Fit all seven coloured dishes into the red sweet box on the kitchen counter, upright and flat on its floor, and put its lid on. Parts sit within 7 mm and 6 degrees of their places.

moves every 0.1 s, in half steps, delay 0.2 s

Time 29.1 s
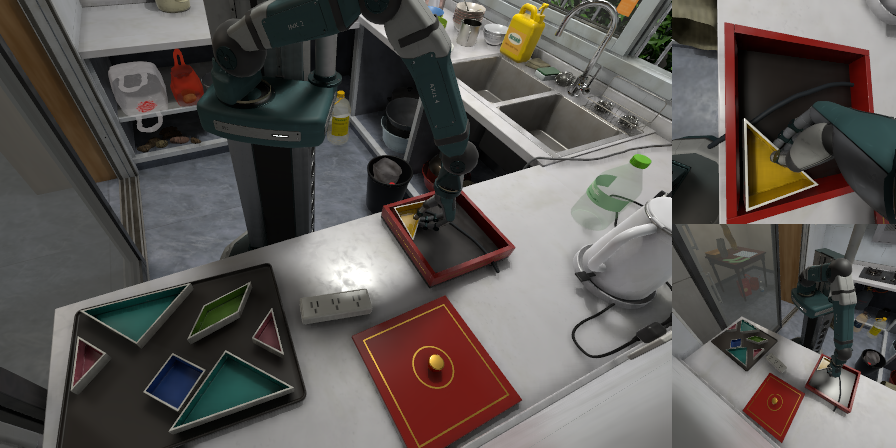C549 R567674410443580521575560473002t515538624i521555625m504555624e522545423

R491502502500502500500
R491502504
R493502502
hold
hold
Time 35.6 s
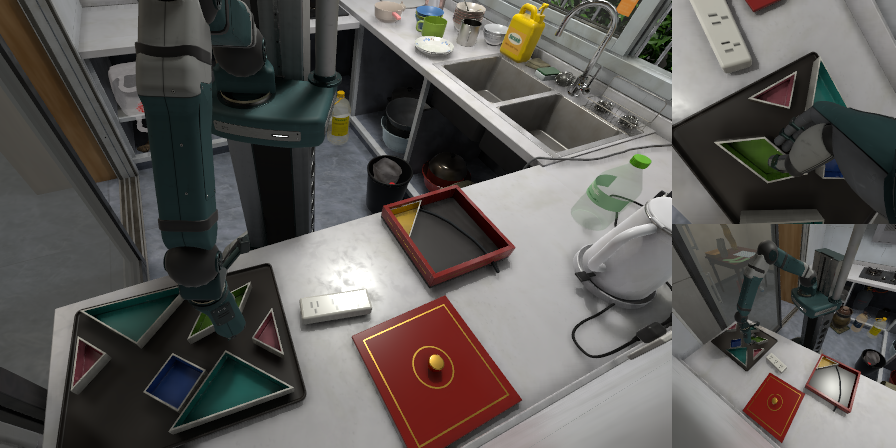C549 R452667334465580550546560435017t515531625i521563626m505563626e452536378

R500532500
R500526500
R500516500
R500510500
hold
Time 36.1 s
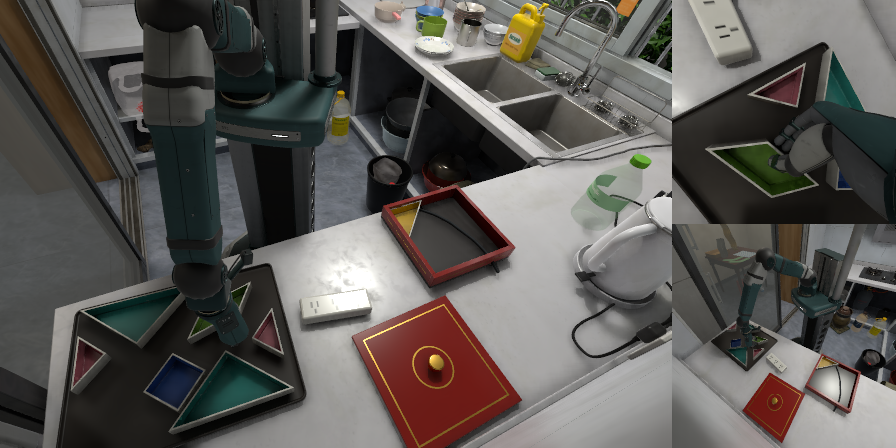C549 R452675334465580550546560435017t515531625i521563626m505563626e453542374

hold
Ri500500499m499501500
hold
Rt500506500i500493500m500495500
Ri500495500
Rt500506500i500495500m500495500
Rt500506500i500493500m500495500
Rt500502500i500499500m500499500
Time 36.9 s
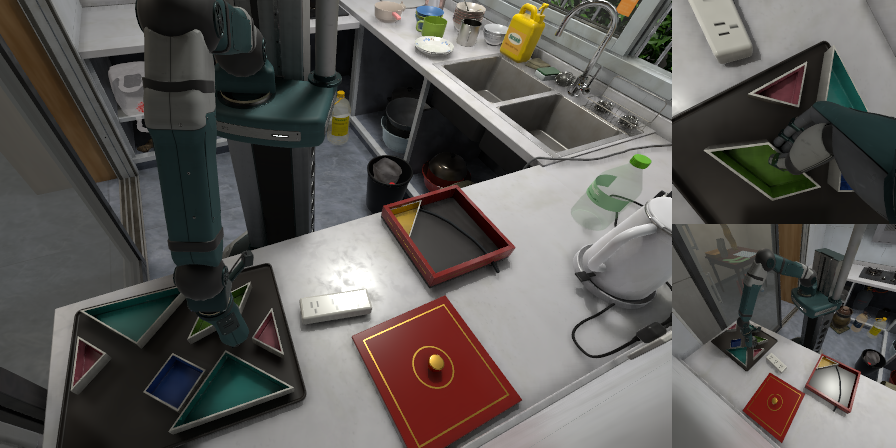C549 R452676334465580549546560435010t515534625i521559626m504559625e453543374

Rt500505498i500497498m500498499
Rt501507497
Rt501509497i499495498m500496499
hold
Rt500505499i499494499
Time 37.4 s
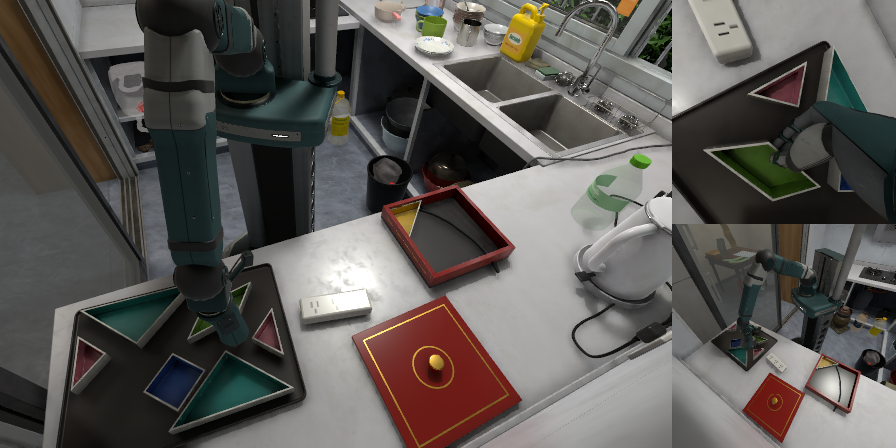C549 R452676334465580549546560435005t515537624i522557625m504557625e453543374

hold
hold
R500492500
R500480500
R500460500
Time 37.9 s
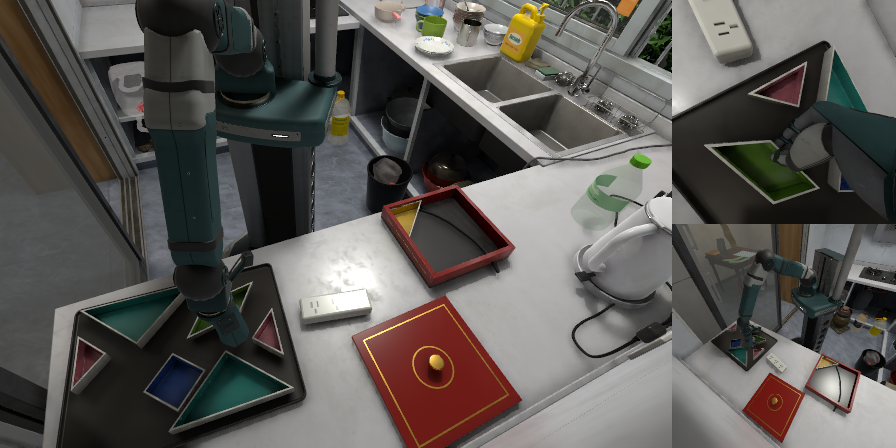C549 R452676334465580549546560435002t515538624i521555626m504555625e453543374

R500446502
R501438502
R509440504500502500500
R539454525500504500500
R573472546502506500500
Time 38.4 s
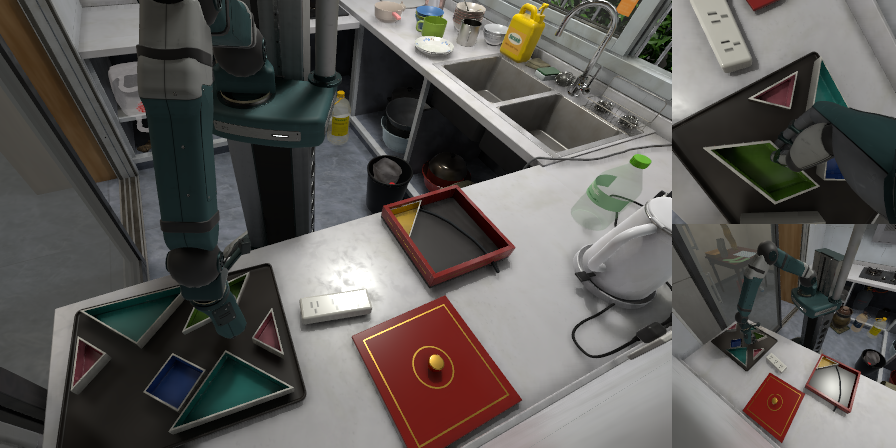C549 R452665334465580549546560434002t515538624i521555626m504555626e453535379

R600486561502506500500
R611496568
R616500571500504500500
R615500573
R615500573
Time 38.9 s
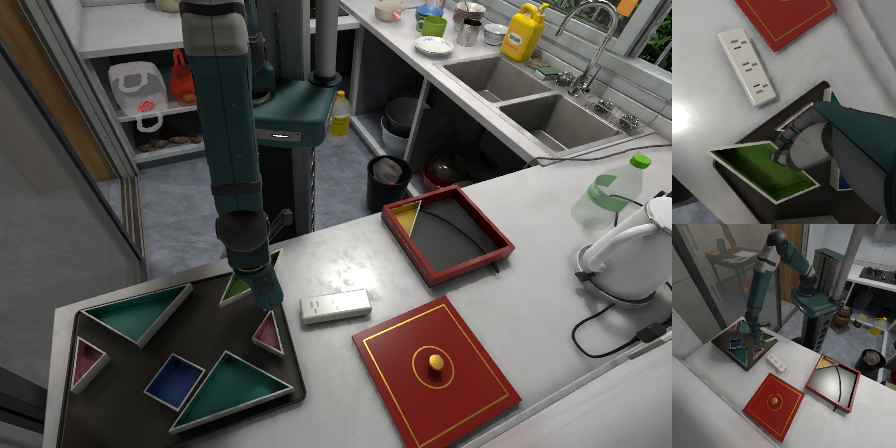C549 R472658346467580550543560433002t515538624i521555625m504555626e464526387

R616500571
R618500572
R617500574
R615500573
R616500571
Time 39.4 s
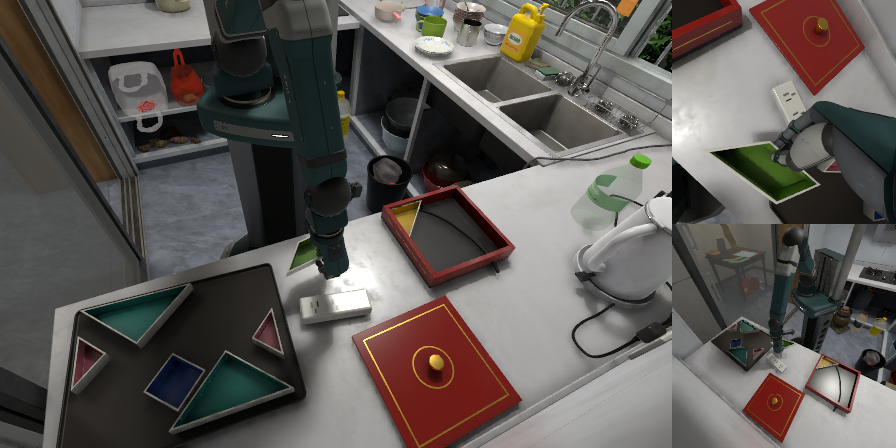C549 R504658366468580551543560432002t515538624i521555625m504555626e482523397

R618502572500502500500
R618500572
R618500572500504500500
R618500572500506500500
R616500571500508500500
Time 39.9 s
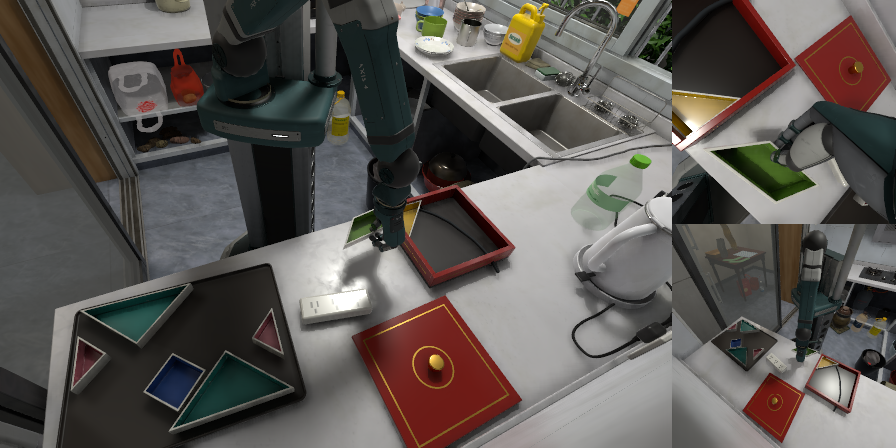C549 R535658385468580551542560432002t515538624i521555625m504555626e499526408

R618500572500508500500
R618502572500510500500
R612502570500512500500
R596502560500512500500
R577502547499510498500
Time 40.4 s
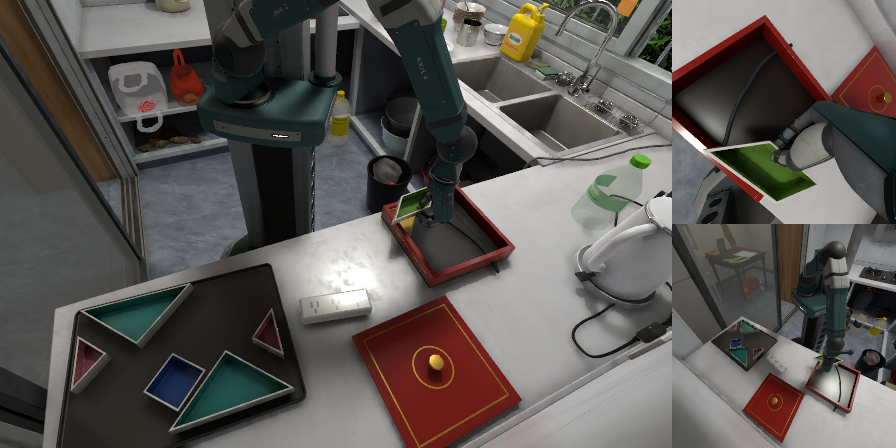C549 R567658405471579553537561430002t515538624i521555625m504555626e514534420

R550500529499506498500
R530500518
R515500508500502500500
hold
hold
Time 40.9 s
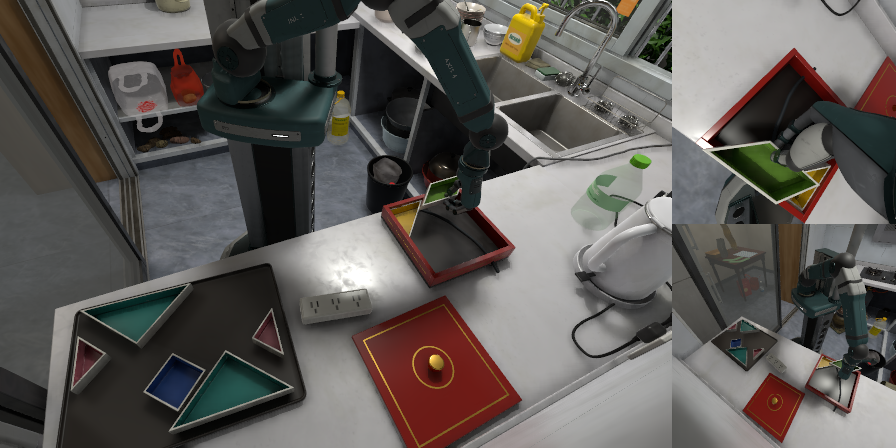C549 R585659416475580555532560427002t515538624i521555625m504555626e522541427

Rt500505499m500497498
hold
hold
R498502500500498500500
R499508498
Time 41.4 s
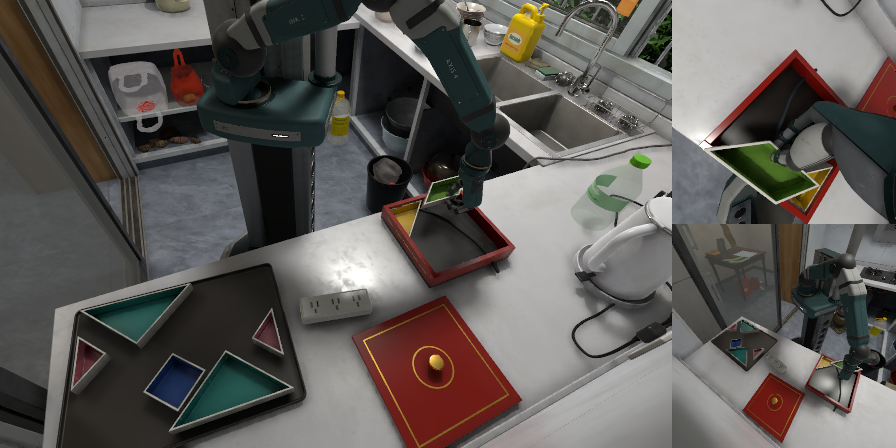C549 R586659416475580555532560427001t515538625i521555625m504554625e522542427

R499514496500496500500
R499520496
R499526498
R500528500
R500530500
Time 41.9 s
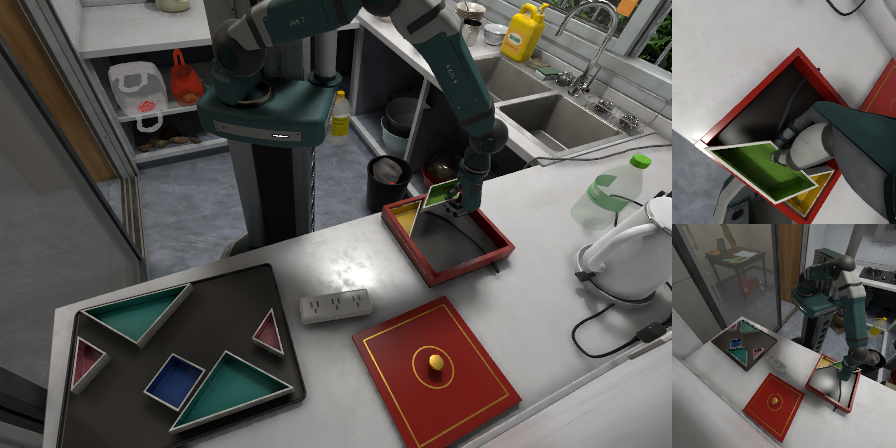C549 R585662416474580555533561428001t515538625i521555625m504554625e523544426

R500530500
R498526500
R500522500
R500518500
R500516502m500499500
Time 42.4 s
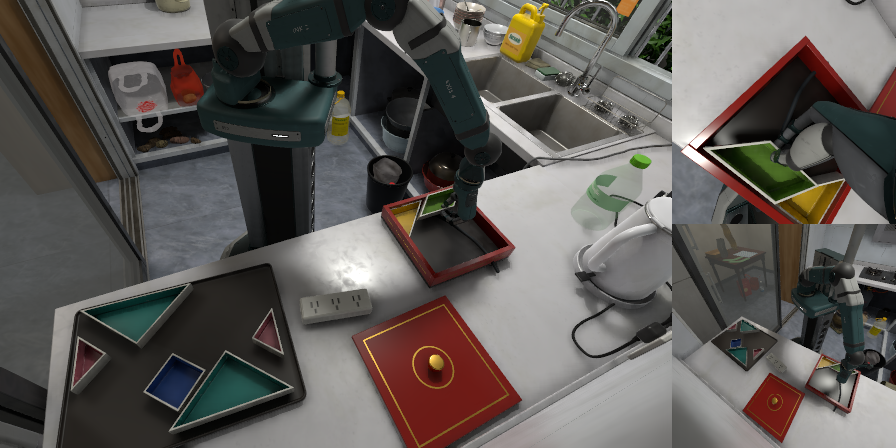C549 R585671415474580555534560428001t515538625i521555625m504554625e526550425

R500510500
R498506500
R497504503
R494504507
R494502507500502500500
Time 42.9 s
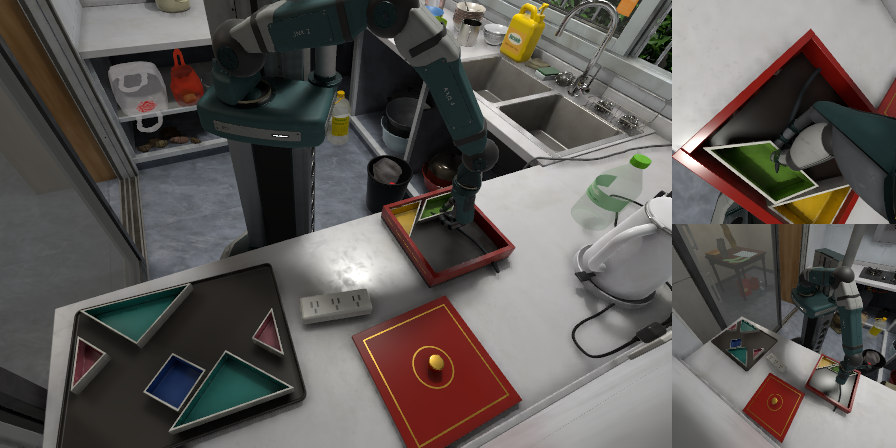C549 R585674416474580555534560428001t515538625i521555625m504555625e526552425

R497500505
R497500503
hold
hold
R498502501t500502499i500498499
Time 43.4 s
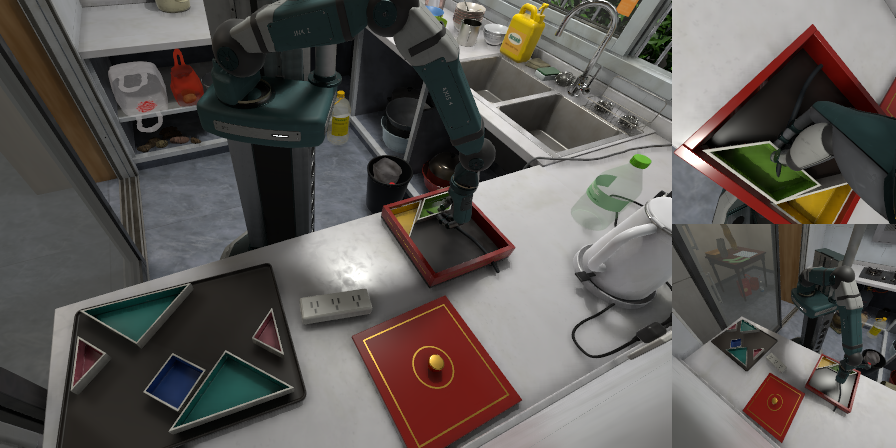C549 R584675417475580555533560427001t515538625i521555625m504555625e526551426

Rt499500500i500500501m500499500
Rt500498500i500502500m500502500
Rt500496500i500505500m500505500
Rt500493499i500510500m500509500
Ri500508499
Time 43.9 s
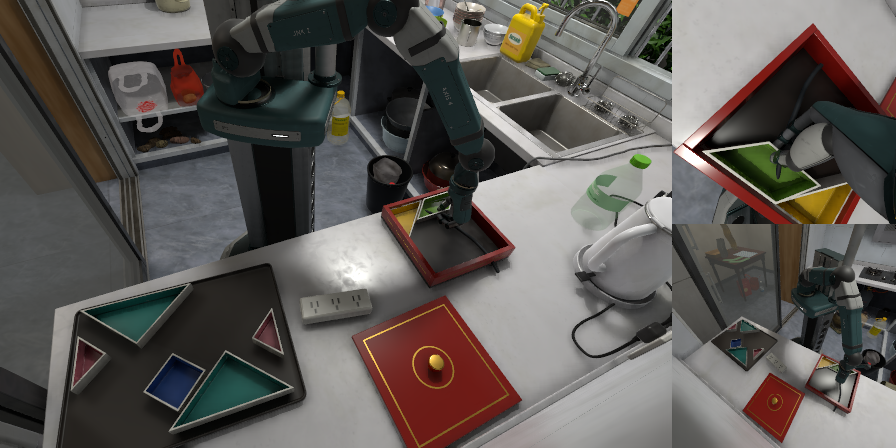C549 R584675417475580555533560427004t515536625i521555626m504555625e526551426

Ri500504500
Rt501499500
Rm500503501
R500500500
R500500502t500501500m500504502
R499500504
R499500504
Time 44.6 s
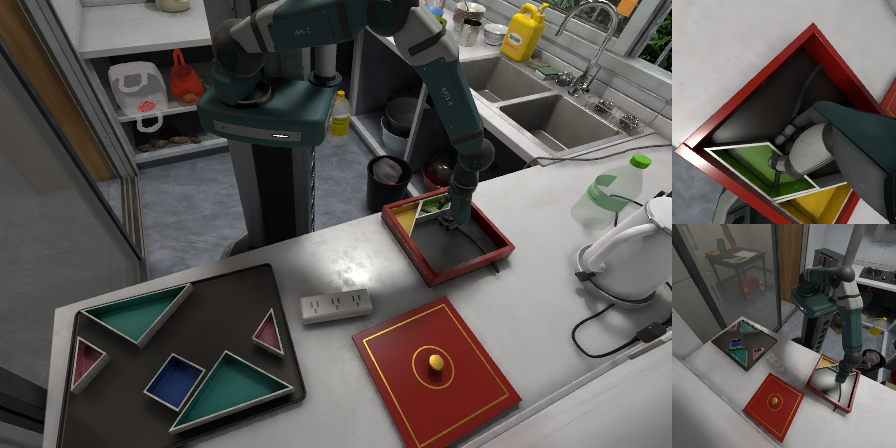C549 R584675417475580555533560427017t515530624i521563626m504561624e526551426

R499500506500498500500m501503501
R496500507
R496500509500498500500
Rm500501500
R499502504
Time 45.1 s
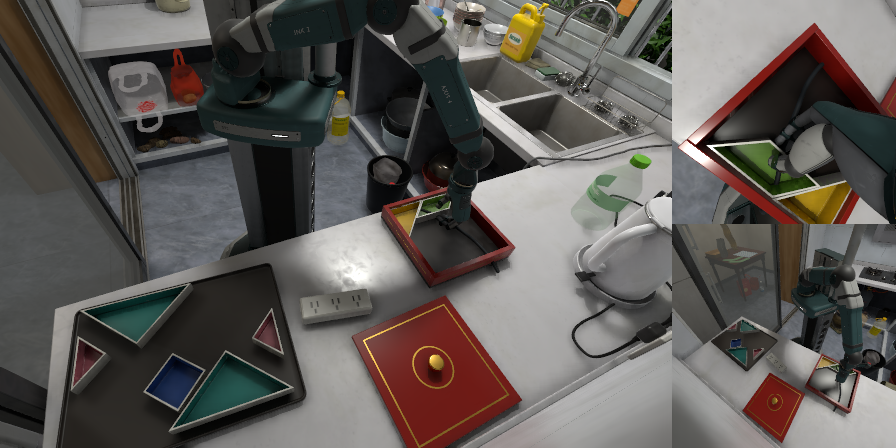C549 R584674418474580555533560428018t515531624i521563626m504564626e526550427

Rm499500500
Ri501499500m500499500
Rm500499500
R498488501
R498466500i500499499m500499500
R501448496i500498499
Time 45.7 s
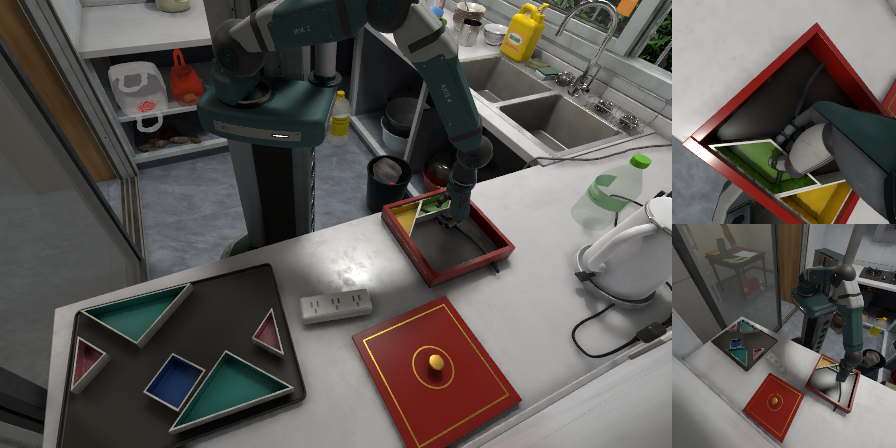C549 R583674419474580555534560428018t515531624i522563626m504564626e526550427

R501440494
R481454485500496500500
R444478469500490500500i499500500
R413494453500484500500
R397500445500480500500
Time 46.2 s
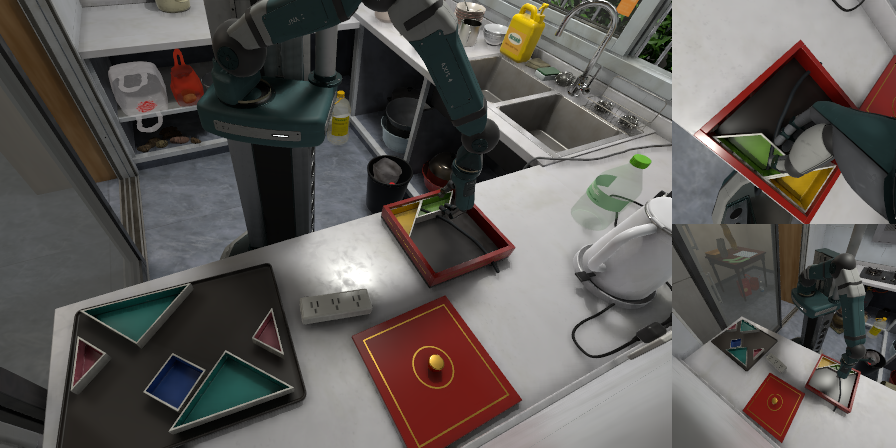C549 R580662416473580554536560428017t515531624i522562625m504563626e522541427

R391500443500478502500
R388500444500478502500
R387500442500480500500
R387500442500484500500
R387498442501486502500
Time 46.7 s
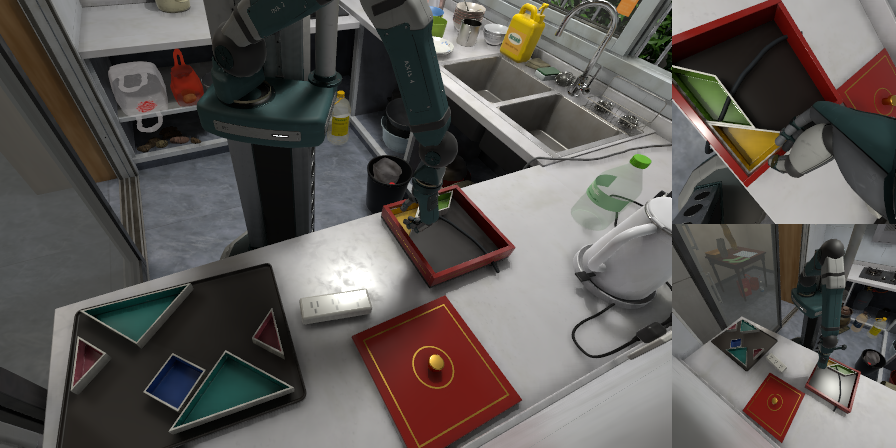C549 R548662400463580547549560437017t515531624i521562625m504563626e508529416

R387498442501486502500
R387500440500488500500
R387500442500490500500
R387500442500490500500
R387500440500492500500
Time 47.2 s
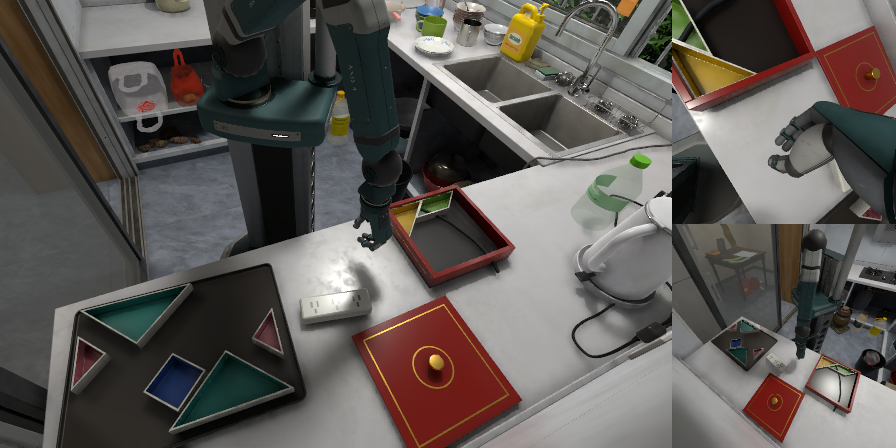C549 R517662384458580543556560443017t515531624i521562625m504563626e493524405

R385500440500492500500
R387500440502494500500
R387498440502494500500
R387500440500494500500
R387500442500492500500
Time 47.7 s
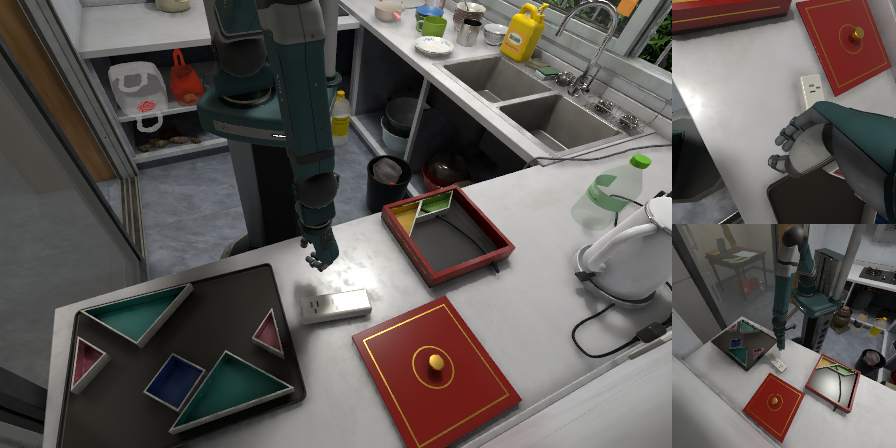C549 R490662370455580541559560447017t515531624i521562625m504563626e479523396

R385500440500492500500
R387500440500490500500
R387498440500488500500
R387498440498488500500
R387500440498488500500
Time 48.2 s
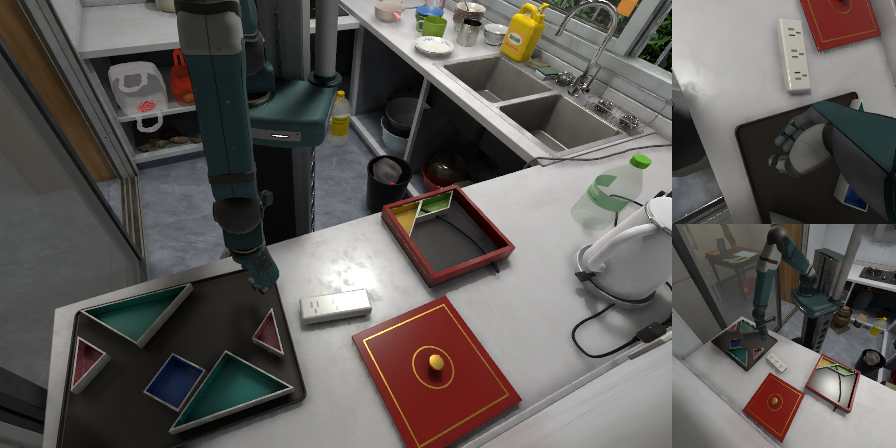C549 R456662352452580537564560452017t515531624i521562625m504563626e456525387

R386500438500484500500
R385502440500482500500
R397502445500484500500
R417500454498486500500
R441500466498488500500
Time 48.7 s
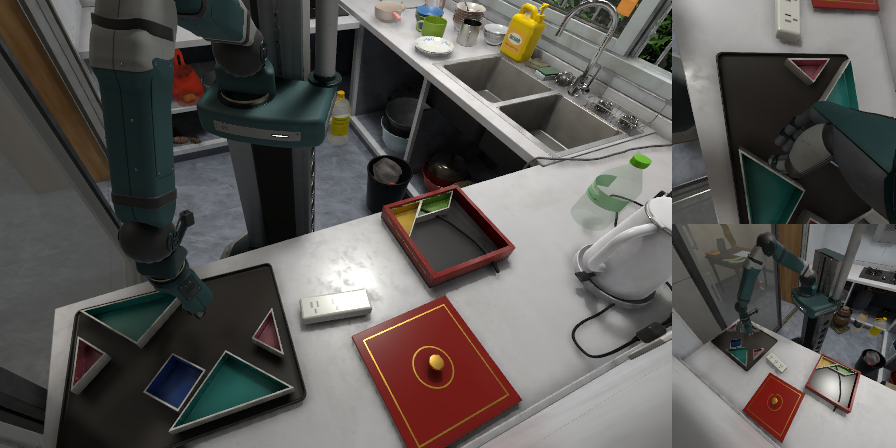C549 R428662338448580530569560460017t515531624i521562625m504563626e443531383

R462500480500492500500
R478500488
hold
hold
R500500500
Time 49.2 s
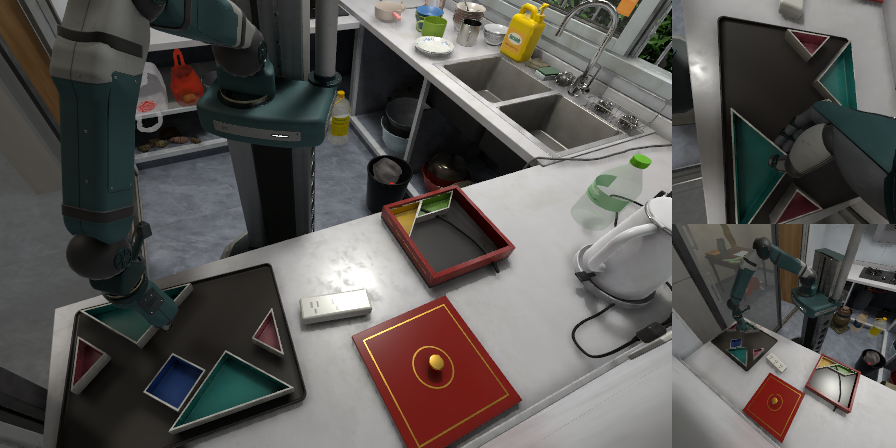C549 R415662332446580526572560466017t515531624i521562625m504563626e435536380

hold
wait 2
R502508499500498500500
R502518499
R502528499
R500534498
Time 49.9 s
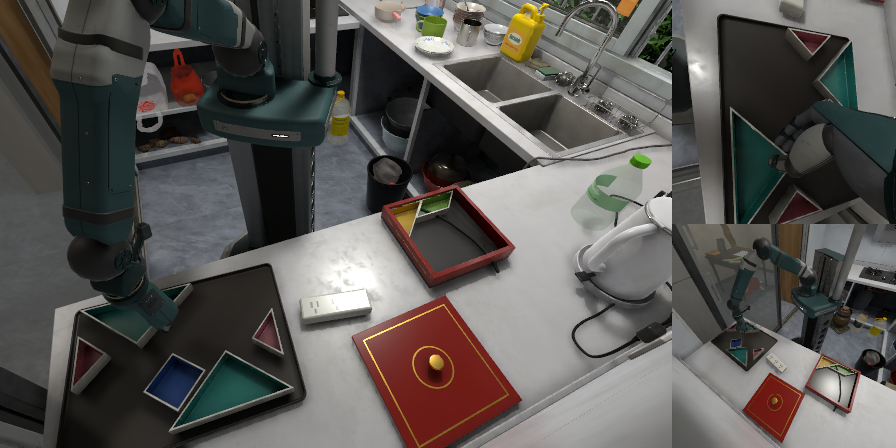C549 R416663331446580526572560466017t515531624i521562625m504563626e435536380

R500538498
R500536498
R500532500
R500526502
R500518500
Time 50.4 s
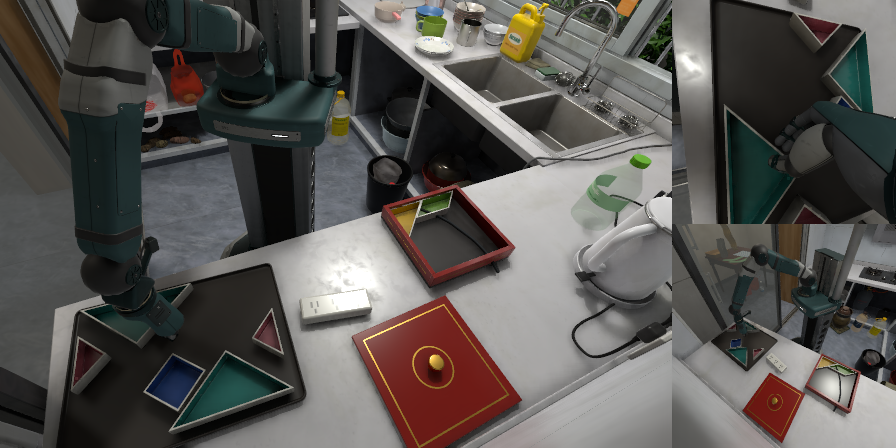C549 R416673331446580526572560466017t515531624i521562625m504563626e434544376

R500510500
R500504500
hold
Rm500501500
hold
Rt500504500i500496500m500495500
hold
Rt500504500
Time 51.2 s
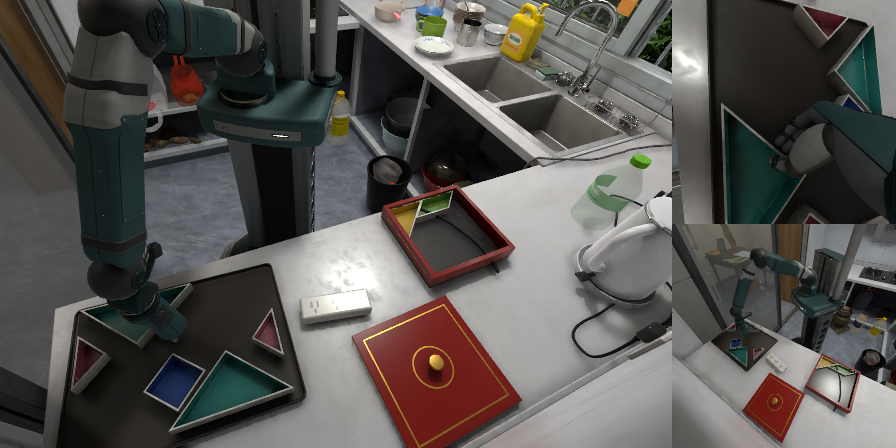C549 R416676331446580526572560466016t515531624i521562625m504562625e434545375

Rt500504500i500496500m500495500
Rt500504500i500496500m500499500
Rt500499500
Ri500497500m500500499
Rt500505498i500498499m500497498
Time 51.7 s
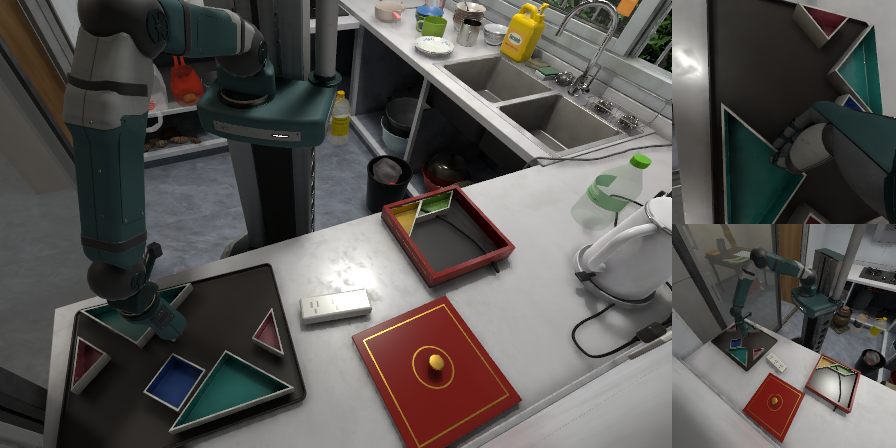C549 R416676331446580526572560466007t515534625i521557625m504557626e434545375

Rt501510497i500496498m500496498
Rt501513497i500495498m500495499
Rt501512497i500495498
hold
Rt501510497m500495498
hold
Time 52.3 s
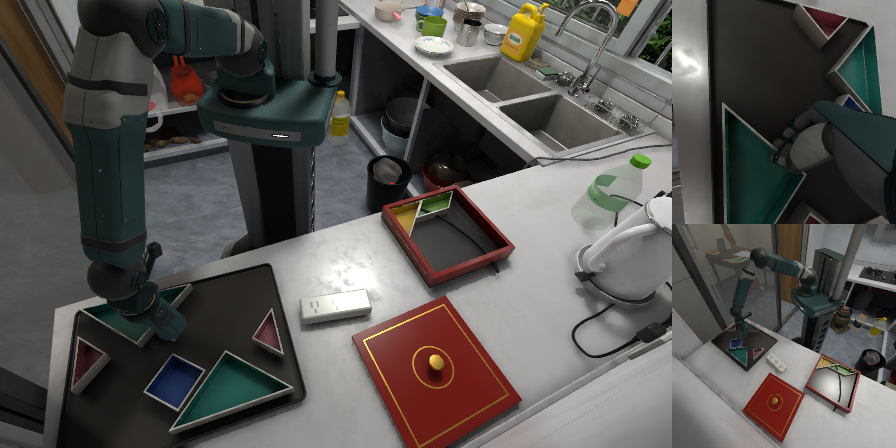C549 R416676331446580526572560466004t515537624i521555625m504556626e434545375

hold
R498492500
R498482500
R500462500
R502444500
R504436501
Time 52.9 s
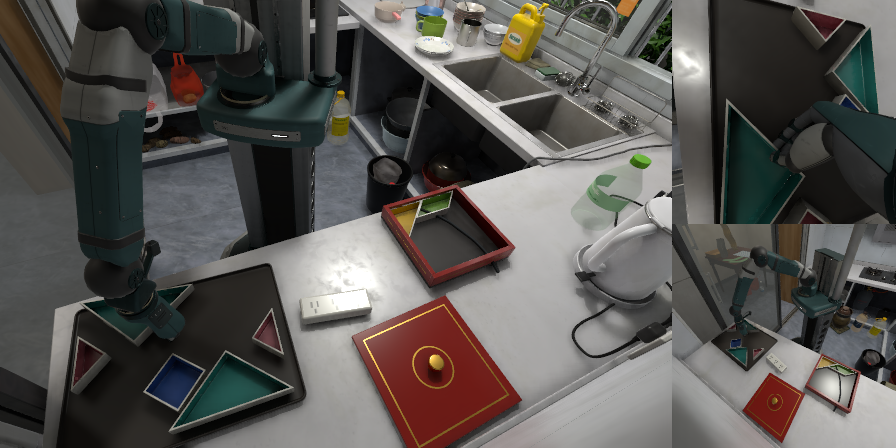C549 R416672331446580526572560466004t516537624i521555625m504556626e434542376

R509440504500504500500
R540456514500512500500
R578472526500520500500
R605486535500526500500
R616496540500530500500t500508497m501494497
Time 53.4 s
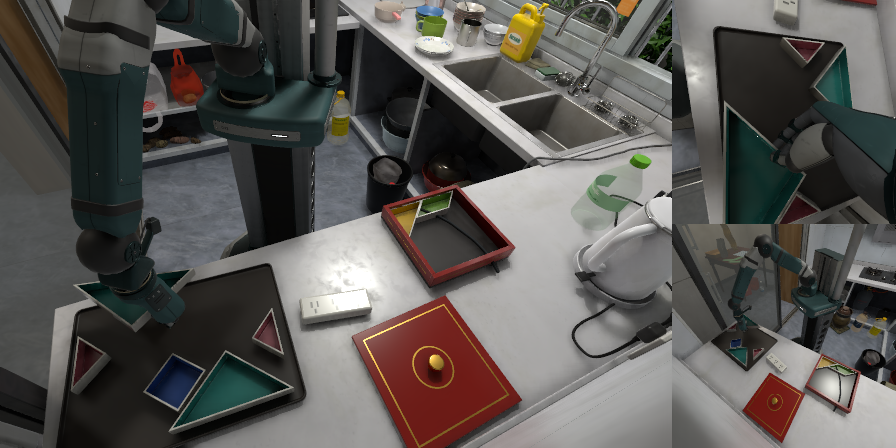C549 R422659333447580528570560462003t516537624i521555625m504556626e437533382

R619500543502530500500
R619500543502530500500
R620500541500528500500
R621500543500526500500
R621500543502526500500
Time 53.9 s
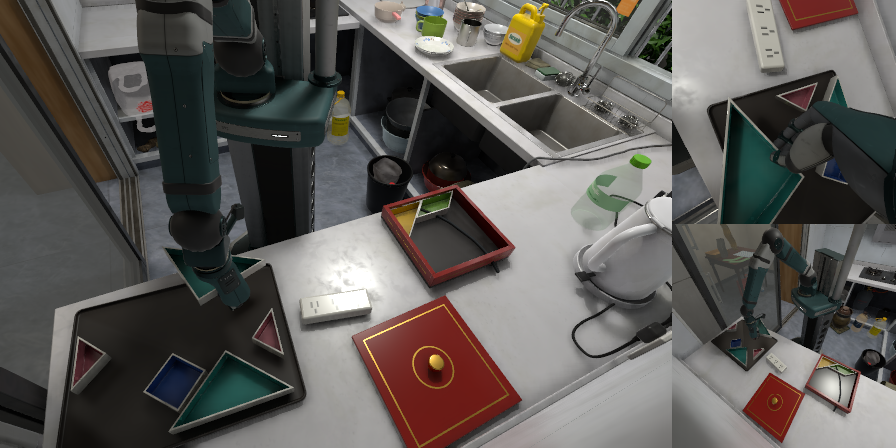C549 R457658346458580542556560443003t516537624i521555625m505555625e456526387

R621502543502526500500
R621502543500526500500
R621500543500526500500
R621498543500524500500
R621500543500524500500
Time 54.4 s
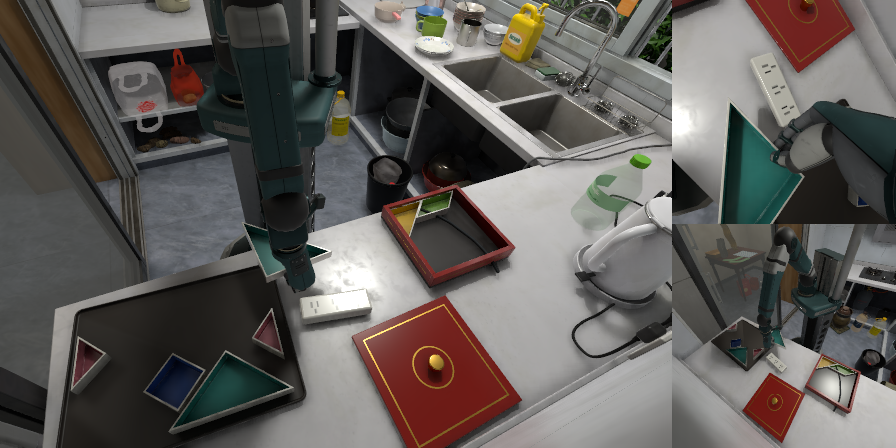C549 R490659358469580551541560431003t516537624i521555625m505555625e474524392

R621500543502526500500
R621500543502526500500
R621500543500526500500
R619500545500528500500
R619500543500530500500
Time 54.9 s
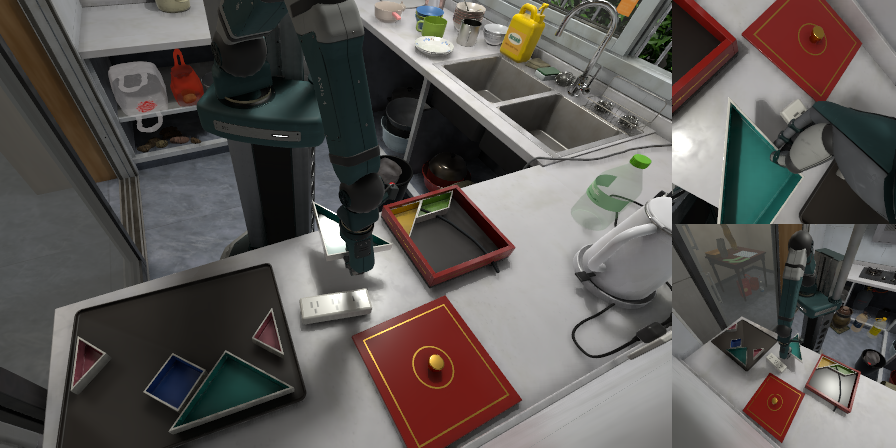C549 R523659370481580557525560424003t516537624i521555625m505555625e491526400

R621500543500530500500
R621500543500530500500
R619500545500532500500
R619500545500534500500
R619500545500534500500
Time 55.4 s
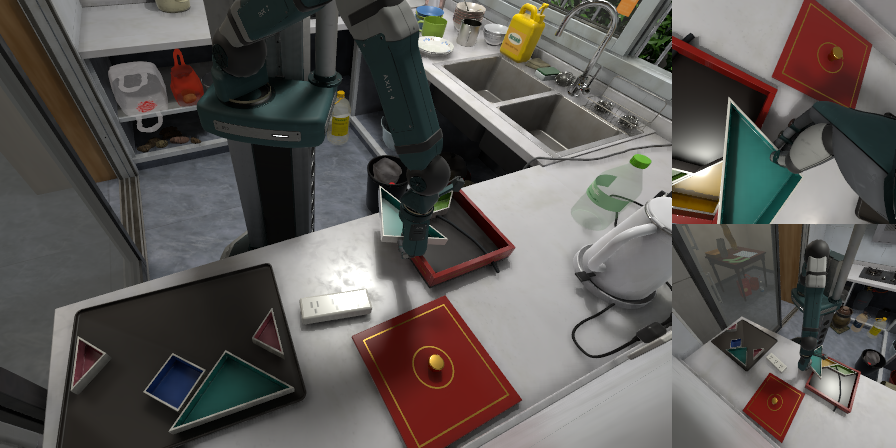C549 R553659381496580560505560420003t516537624i521555625m505555625e503531406

R619500543498536500500
R615500542499534498500
R598500537499530498500
R577500530500524500500
R551500519500518500500
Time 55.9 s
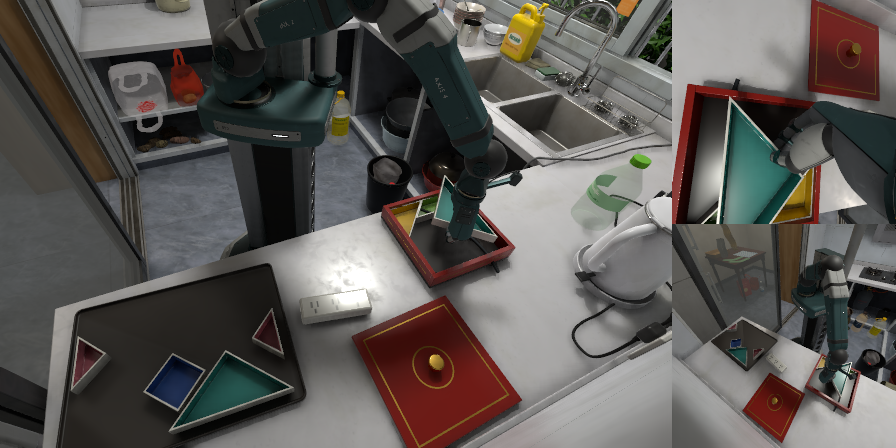C549 R587659393516580558478560423002t516537624i521555625m505554625e519544416

R530498512500510500500
R513498505
R502498500500502498500
hold
hold
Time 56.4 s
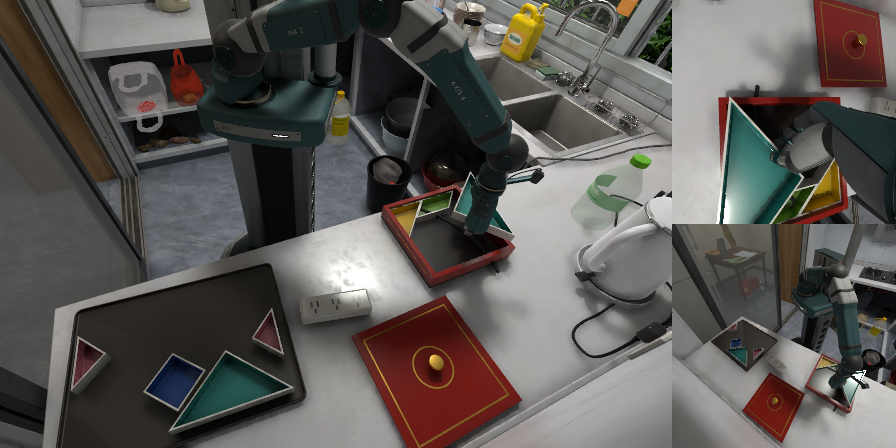C549 R595660397521580556471560426002t516537624i521555625m505554625e523549418

hold
R500502498500492498500
R499506496500486498500
R499512496500484500500
R499518496500486500500
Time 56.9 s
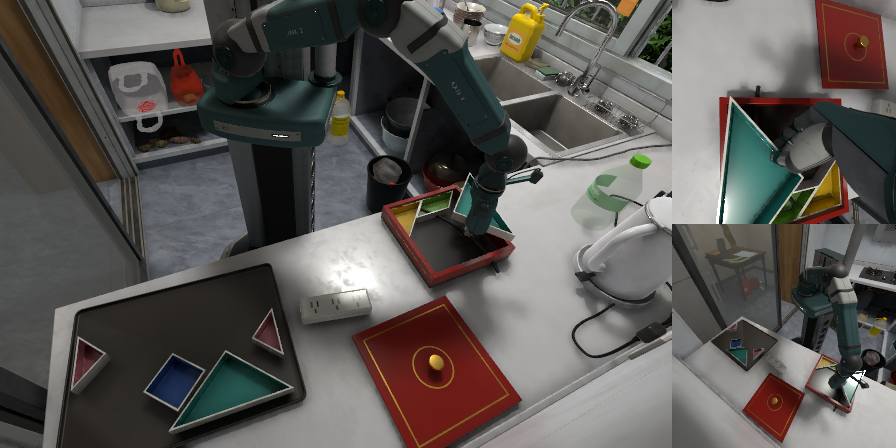C549 R595660396520580557474560425002t516537624i521555625m505554625e523549418

R499524498
R499528498
R498530500
R500528500
R500524500
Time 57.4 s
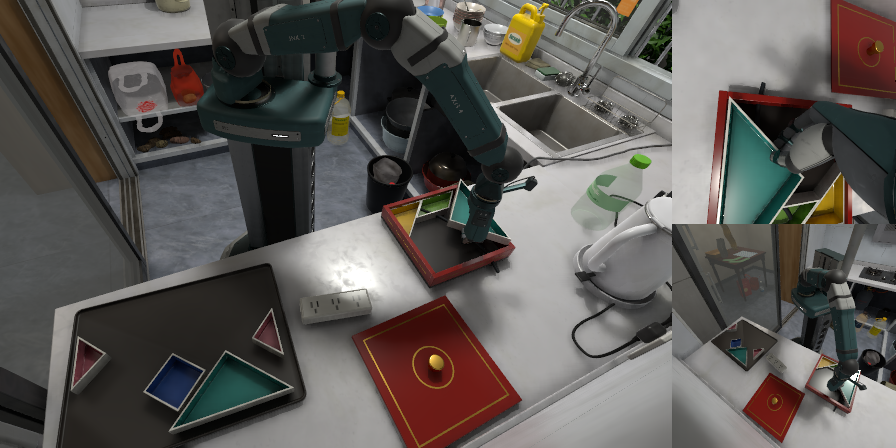C549 R595667395515580558479560423002t516537624i521555625m505554625e524554417

R500520500
R498516500
R498514500
R500510500
R500506500
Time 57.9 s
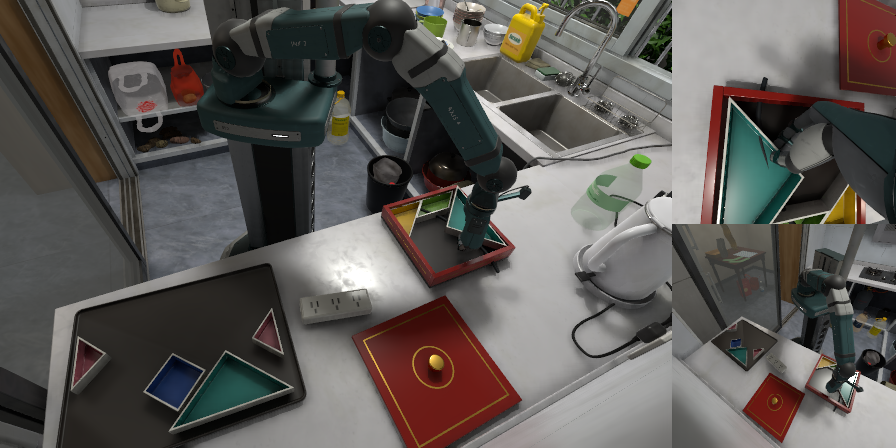C549 R595673395516580558479560423002t516537624i521555625m505554625e526558416

R500502502
R501502504
R503502505
hold
R501500502
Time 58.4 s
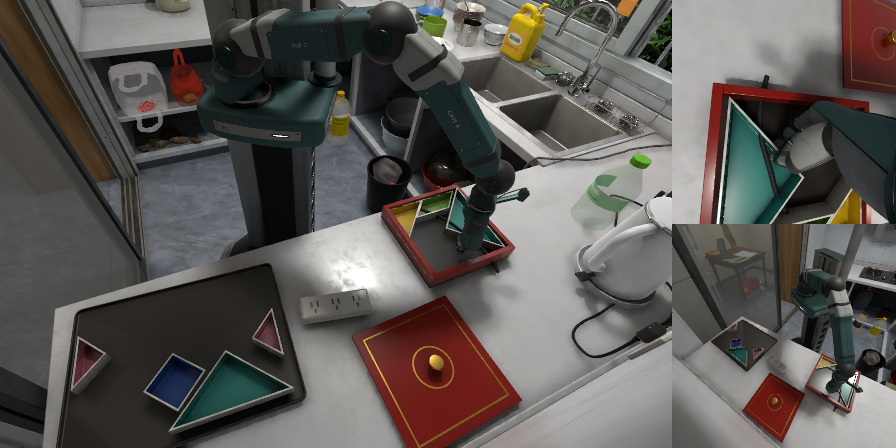C549 R595675396516580558479560423003t516537624i521555625m505554625e526560417

hold
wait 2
Rt500504499i500498499m500498499
R500500502t500499500i500500501m500500501
Rt500498500i500502500m500502500
Rt500497499i500505500m500505500
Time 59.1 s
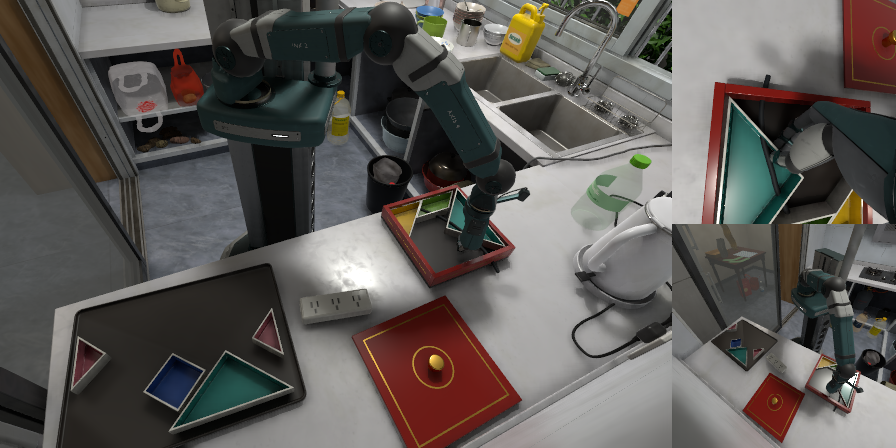C549 R596675396516580558479560423003t516536624i521555625m505554625e526560417

hold
Rt500498500m500504500
hold
Ri500501500m500503500
Ri500502500
R500500500
R500500502500498500500t499500500i500502501m500501501
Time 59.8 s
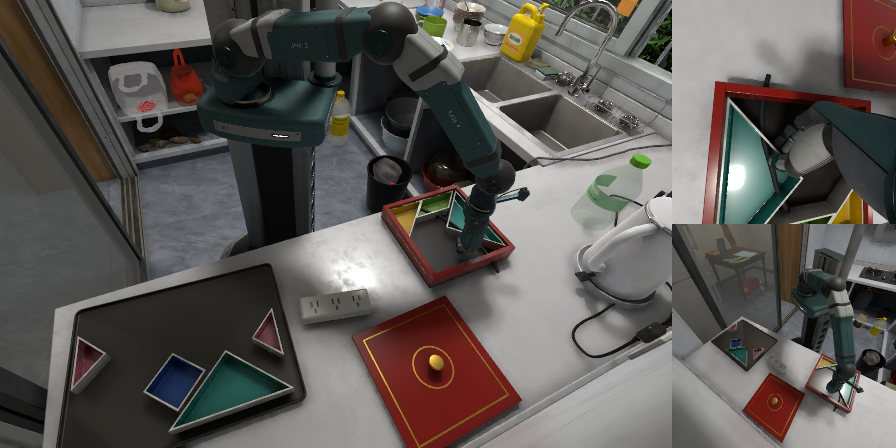C549 R596675397516580558479560423015t516531624i521561625m505561624e526560417

hold
R501500504m499501501
R502500507m499501500
R502500507
R502500507500498500500m500501500
hold
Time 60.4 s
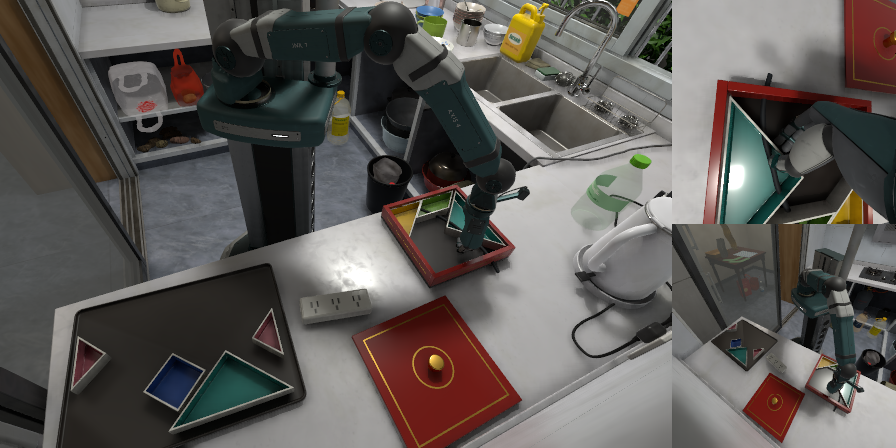C549 R596675397515580558480560423016t515531624i521563626m504562625e526560417

R501500502
R501500502i500499499
hold
Ri500498499
R500494500
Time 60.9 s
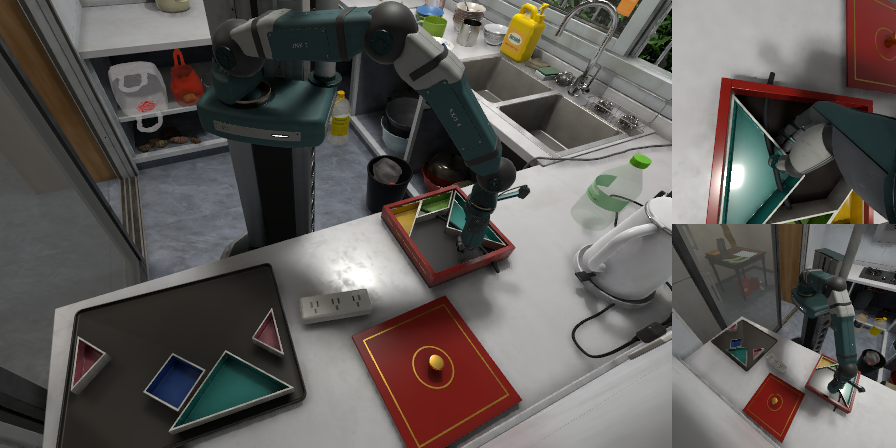C549 R596674398515580558481560423017t515531624i521564625m504563625e527560418

R499472498
R499450498
R497442495500502500500i500498500
R486448490500504500500
R457468475500514500500i500501500
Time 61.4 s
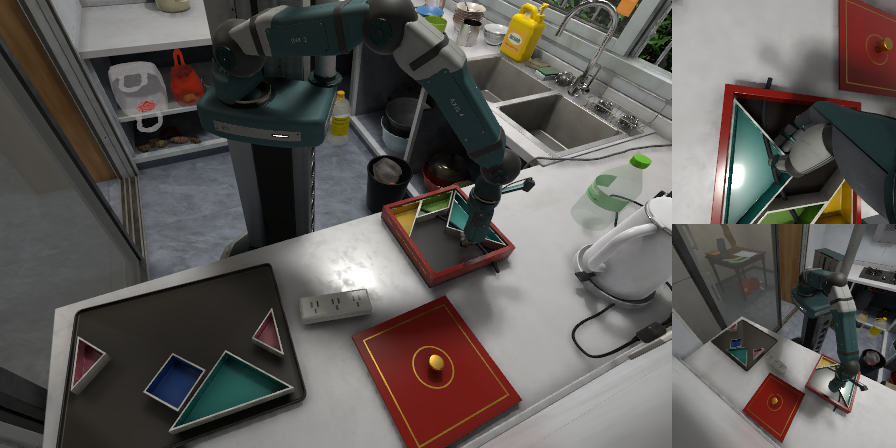C549 R596666398515580558480560423016t515531624i521562625m504563625e525554418

R422488459500524500500i500501500
R398498447500532500500
R390500445501536502500
R386500444501540502500
R386500444500540500500
